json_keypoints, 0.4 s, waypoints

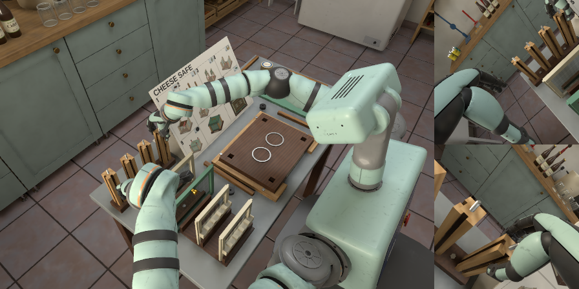R 669 64 158, 0 0 -100, 100 0 0, 42, tips 13 12 104, 20 66 105, 5 67 105. L 458 319 280, 0 -1 -100, -100 0 0, 81, tips 13 10 103, 18 -89 104, 3 -90 105. Base. Camera 94 503 917, 40 -52 -76, -79 -61 0
{"right": {"points": [669.1, 63.7, 278.1, 638.4, 63.5, 158.1, 699.9, 63.6, 158.2], "thumb": [12.7, 12.3, 104.2], "index": [19.7, 66.3, 105.3], "middle": [5.5, 66.7, 105.5]}, "left": {"points": [458.0, 320.0, 400.1, 407.4, 319.1, 280.2, 508.0, 319.2, 280.0], "thumb": [12.7, 10.3, 103.3], "index": [17.8, -89.0, 104.3], "middle": [3.4, -89.5, 105.2]}, "base": [0.0, 0.0, 0.000]}

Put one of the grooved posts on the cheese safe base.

{"right": {"points": [669.3, 63.4, 263.8, 638.2, 63.4, 143.8, 700.1, 63.4, 143.7], "thumb": [12.9, 12.0, 104.2], "index": [19.7, 66.1, 105.2], "middle": [5.4, 66.9, 105.5]}, "left": {"points": [457.7, 319.5, 400.1, 407.3, 319.3, 280.1, 507.9, 319.4, 280.1]}, "base": [0.2, 0.3, 0.000]}
